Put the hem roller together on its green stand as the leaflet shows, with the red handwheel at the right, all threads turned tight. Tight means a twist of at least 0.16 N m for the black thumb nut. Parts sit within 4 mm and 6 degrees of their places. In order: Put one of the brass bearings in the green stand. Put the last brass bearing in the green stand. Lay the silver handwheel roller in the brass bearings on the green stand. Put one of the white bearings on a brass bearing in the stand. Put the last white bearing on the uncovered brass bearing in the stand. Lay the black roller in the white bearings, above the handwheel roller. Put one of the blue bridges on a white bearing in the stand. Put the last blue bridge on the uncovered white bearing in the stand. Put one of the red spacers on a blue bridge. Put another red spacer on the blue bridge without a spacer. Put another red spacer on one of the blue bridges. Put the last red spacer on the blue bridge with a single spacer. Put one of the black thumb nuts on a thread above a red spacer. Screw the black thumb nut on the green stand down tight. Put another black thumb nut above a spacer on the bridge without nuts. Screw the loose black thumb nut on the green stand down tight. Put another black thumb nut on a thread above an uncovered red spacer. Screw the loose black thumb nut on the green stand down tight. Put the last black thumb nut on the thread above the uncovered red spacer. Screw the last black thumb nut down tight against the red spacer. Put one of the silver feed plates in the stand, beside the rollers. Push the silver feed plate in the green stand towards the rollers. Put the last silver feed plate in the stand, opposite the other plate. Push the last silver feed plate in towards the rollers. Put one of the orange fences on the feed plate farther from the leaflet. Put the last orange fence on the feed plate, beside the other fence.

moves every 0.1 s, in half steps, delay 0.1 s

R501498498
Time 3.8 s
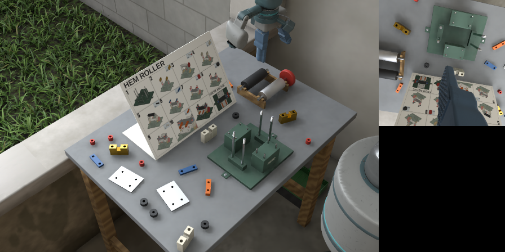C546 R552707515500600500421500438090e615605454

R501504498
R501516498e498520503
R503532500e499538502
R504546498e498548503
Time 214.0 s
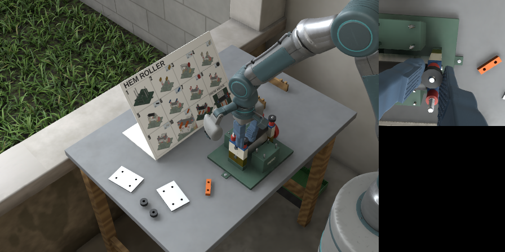C546 R537765482500600500409500458023e591632444

R503498513502624500500
R506498512502624500500
R509498510502624500500
R512498510502624499500
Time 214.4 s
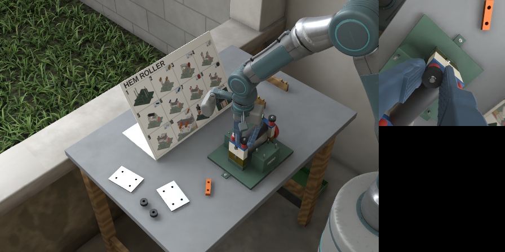C546 R537765484500600500411500545023e591633445

R514498507502622499500
R515498504501622498500
R515498500501622498500
R515498499500616500512
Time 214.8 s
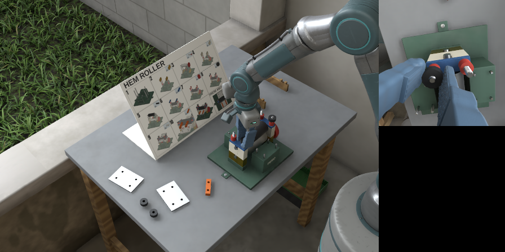C546 R539765486500600500480500598023e592632446

R512498500500574500500
R507498503502520498500
R498496505501454497500
R489498506499404498500
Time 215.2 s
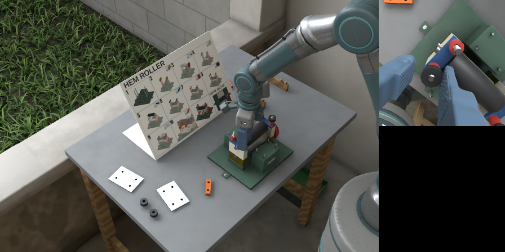C546 R541765486500600500533500595035e593632446

R486498501500380500500
R486498496500376500500
R488496491500376500500
R488498488500376500500
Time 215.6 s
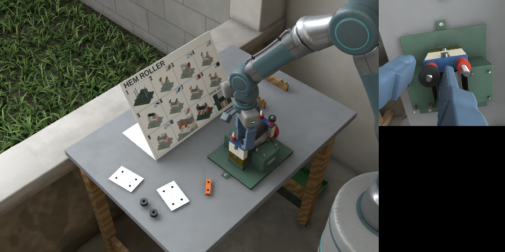C546 R538765487500600501457500590035e591633446

R491498485499376502500
R495498484498378501500
R500496482498378501500
R504498483500376500500
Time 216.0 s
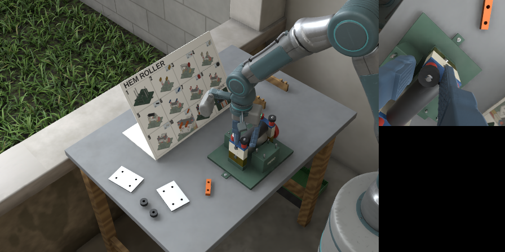C546 R536765484500600501403500523035e590633445

R506498484500376500500
R509498486498386500500
R509496491498428499500
R505498496498472499500
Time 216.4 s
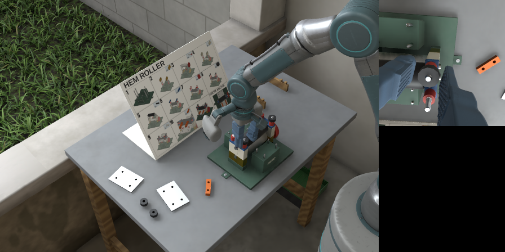C546 R536765481500600501420500440035e591632443

R501498499
hold
R503496500500500500465
R507498501
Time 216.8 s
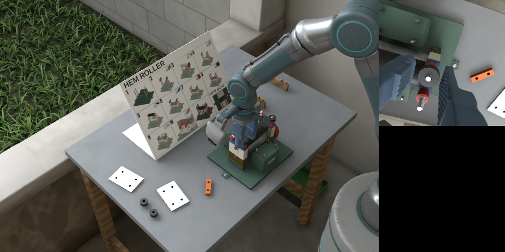C546 R536765480500600500428500431035e590632443

R507498504501506501500
R503498503501534501500
R499498504500564500500
R499498507500580500500
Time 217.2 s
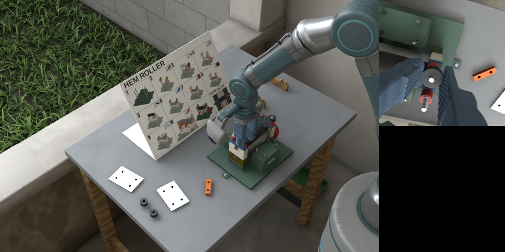C546 R537765481500600500422500437024e591632443

R500498507500584500500
R501496507502582501500
R502496507502582500500
R503496506502582500500
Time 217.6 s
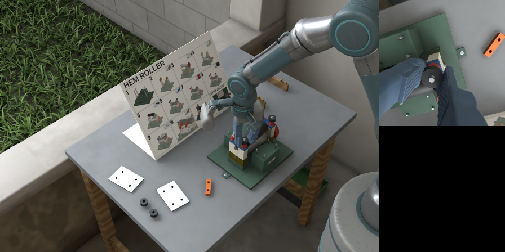C546 R536765483500600500400500491024e590633444

R504496506500582500500
R505496505500582500500
R508496505502582499500
R509496504502582499500
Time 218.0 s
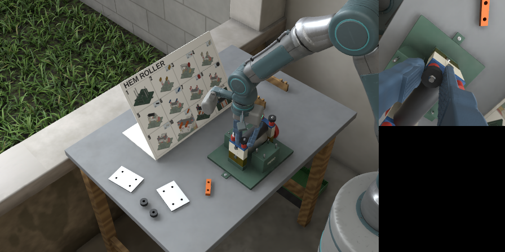C546 R537765485500600500413500548024e591633445

R509496505500582500500
R510496504500582500500
R510496503500580500500
R503498499500500500500
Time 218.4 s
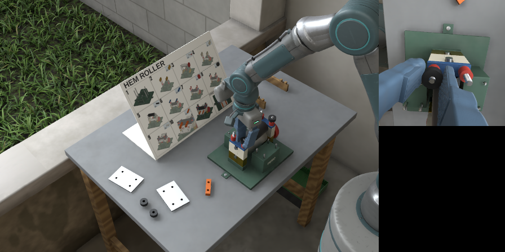C546 R538765486500600500454500589023e591633445

hold
hold
hold
hold
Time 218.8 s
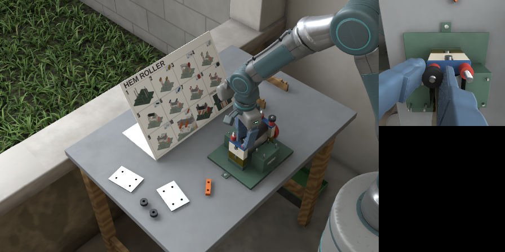C546 R538765486500600501455499589023e591633445

hold
R501498498500506500500
R503498499500512500500
hold
hold
